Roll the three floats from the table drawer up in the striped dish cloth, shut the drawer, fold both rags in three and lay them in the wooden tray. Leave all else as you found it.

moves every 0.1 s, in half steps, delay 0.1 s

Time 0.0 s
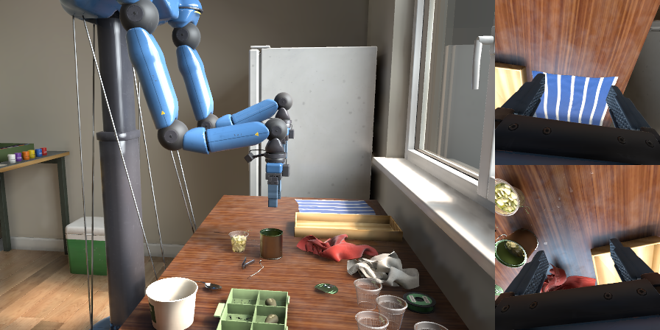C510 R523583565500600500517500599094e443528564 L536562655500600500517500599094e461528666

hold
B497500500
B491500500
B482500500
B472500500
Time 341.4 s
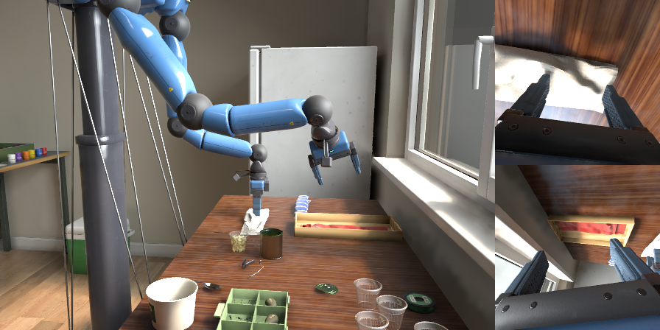C510 R566552524536578550407533516094e468507517 L511611635500600500510500599081e436525638

L500506500
hold
hold
hold
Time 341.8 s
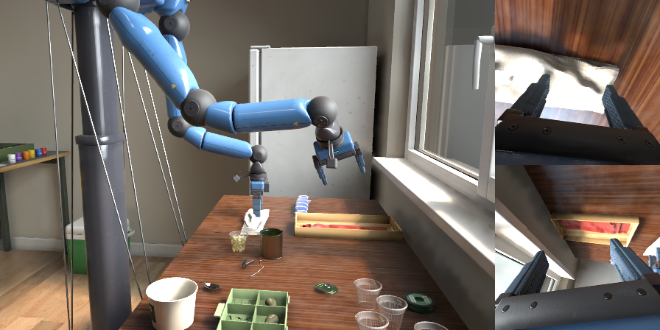C510 R568552523537577552407534515094e470505516 L511612635500600501510499599081e436525638

hold
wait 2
R503502501
hold
hold
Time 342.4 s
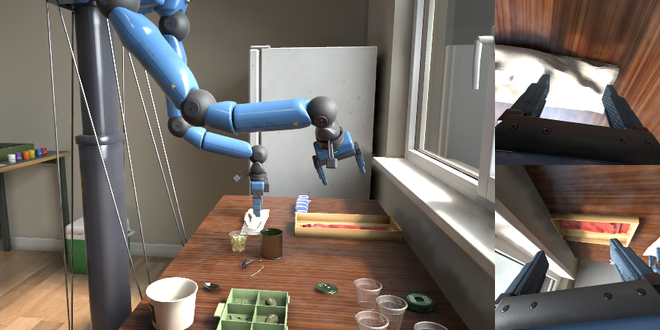C510 R568552523537577552407534515094e470505516 L511612635500600501510499599081e436525638

hold
L498506501497500499490
L498506501497500499490
L500506500498500501490
hold
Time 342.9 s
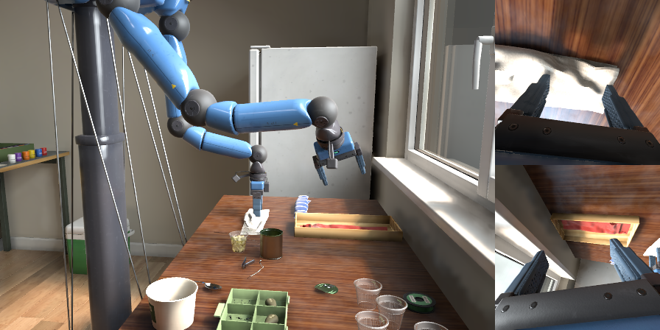C510 R568552523537577552407534515094e470505516 L511612635500600500510500600080e436525638

hold
L497506499498500501503
L497506499498500501497
hold
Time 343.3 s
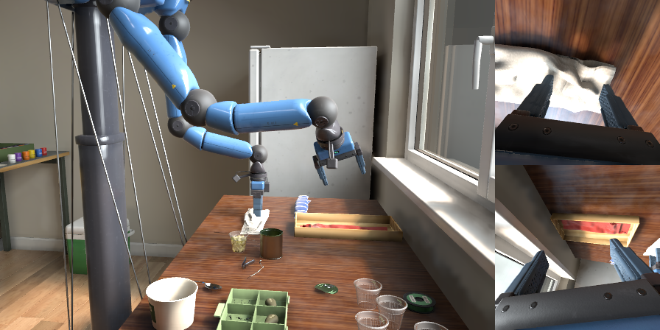C510 R568552523537577552407534515094e470505516 L511612635500600500510500600071e436525638

hold
hold
hold
hold
L497506499498500501492
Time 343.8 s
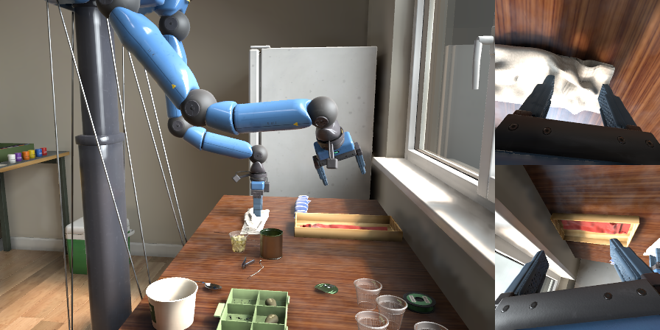C510 R568552523537577552407534515094e470505516 L511612635500600500510500600068e436525638

hold
hold
hold
L497506499498500501494
hold
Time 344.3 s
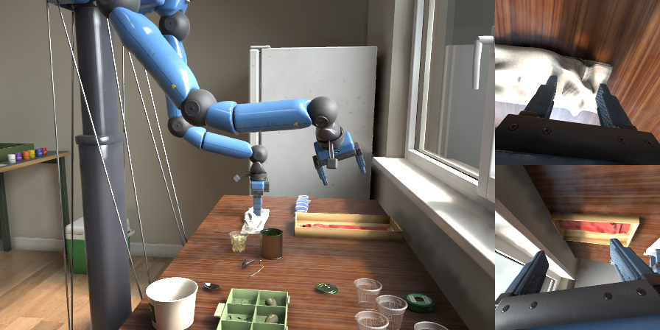C510 R568552523537577552407534515094e470505516 L511612635500600500510500600055e436525638

hold
hold
L497506499498500501494
hold
hold
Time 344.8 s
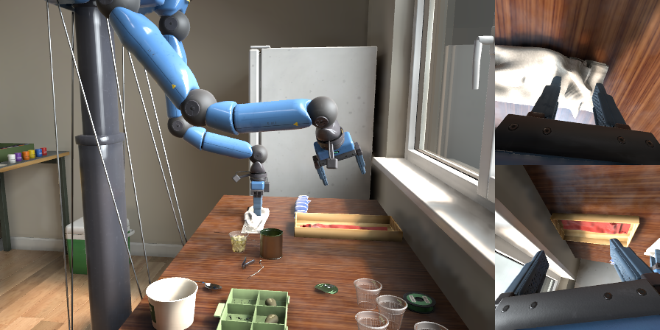C510 R568552523537577552407534515094e470505516 L511612635500600500510500600049e436525638

hold
L497506499500500500494
hold
L497506499498500501500
hold
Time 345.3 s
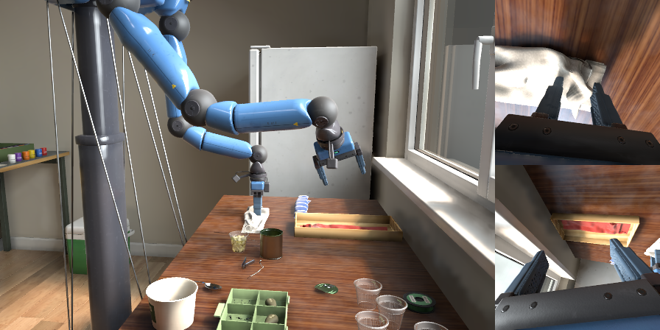C510 R568552523537577552407534515094e470505516 L511612635500600501510499600043e436525638

L497506499498500501493
hold
hold
hold
L497506499498500501494
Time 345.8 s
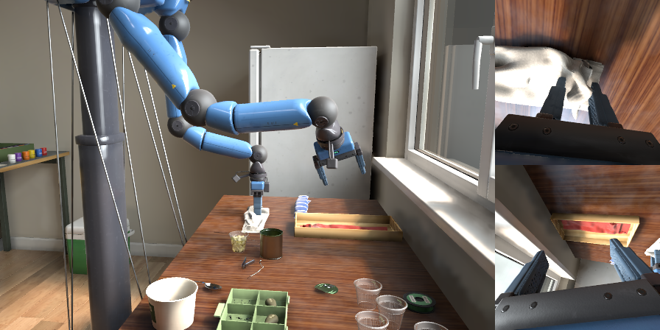C510 R568552523537577552407534515094e470505516 L511612635500600500510500600036e436525638

hold
hold
hold
L497506499500500500494
hold
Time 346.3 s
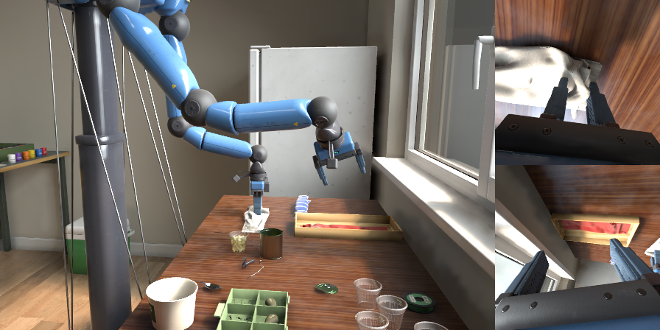C510 R568552523537577552407534515094e470505516 L511612635500600500510500600030e436525638

hold
hold
L497506499498500501493
hold
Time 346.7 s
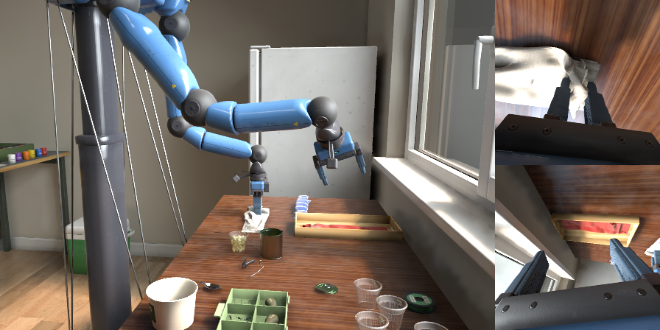C510 R568552523537577552407534515094e470505516 L511612634501600500510500600019e436525638

hold
hold
L498506501499500503494
hold
L497506499500500500500
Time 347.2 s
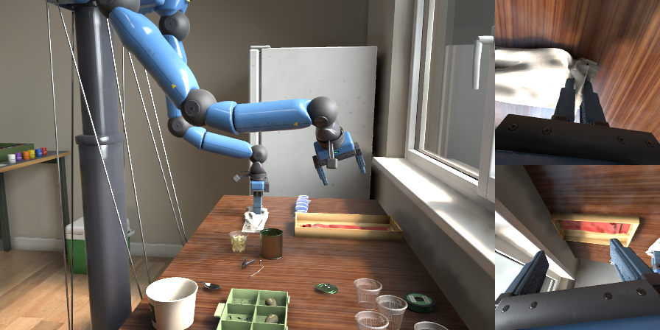C510 R568552523537577552407534515094e470505516 L511612634500600500510500600014e436525638

hold
L498506501500500500493
L498506501498500501493
hold
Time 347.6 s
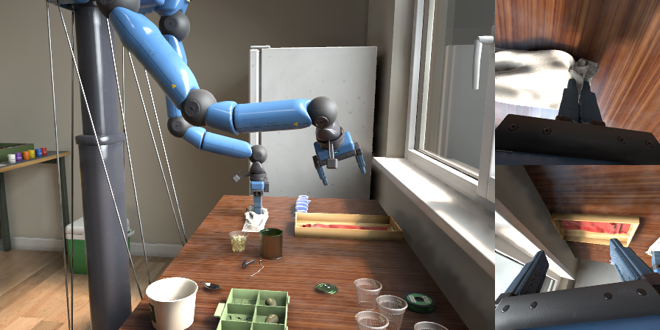C510 R568552523537577552407534515094e470505516 L511612634500600500510500600007e436525638

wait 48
L497506499
hold
hold
hold
hold
L499502498
L499498498
L498494496500500500500
L498488496
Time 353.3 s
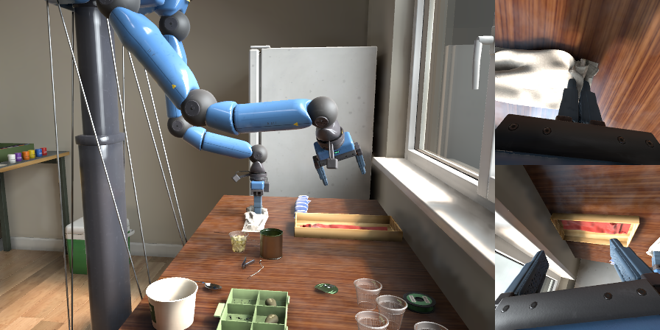C510 R568552523537577552407534515094e470505516 L511612634500600500510500600007e436525638

L499482494
L499480494
L499478492
L500476491
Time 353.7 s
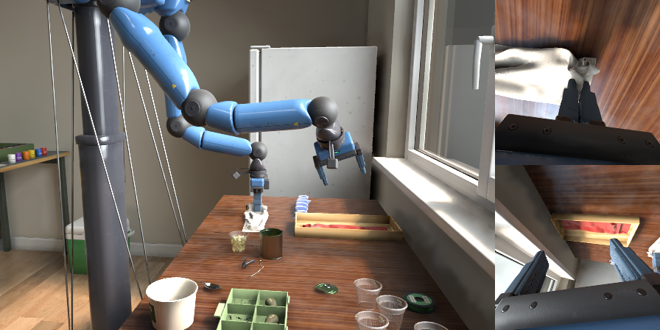C510 R568552523537577552407534515094e470505516 L511608633500600500510500600007e435525638

L502474490499500498500
L500472489
L500468485
L502466484499500498500
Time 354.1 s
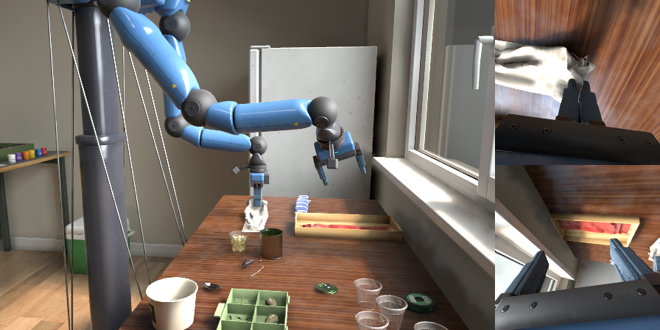C510 R568552523537577552407534515094e470505516 L511602630501600499510500600007e432525639

L501466482
L501466478499500498500
L499466472501500497500
L500464470501500497500
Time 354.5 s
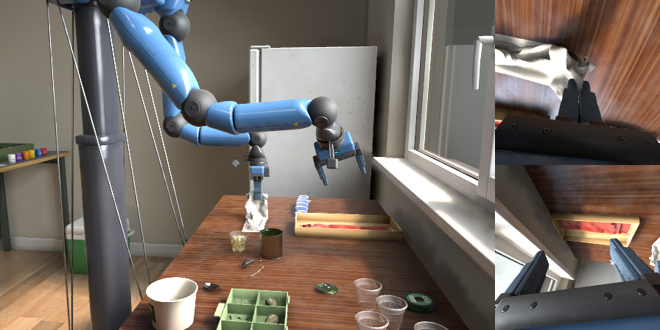C510 R568552523537577552407534515094e470505516 L511594626503600499510500600007e431525639

L501462467498500496500
L502462464498500496500
L502462464498500496500
L502462464498500496500
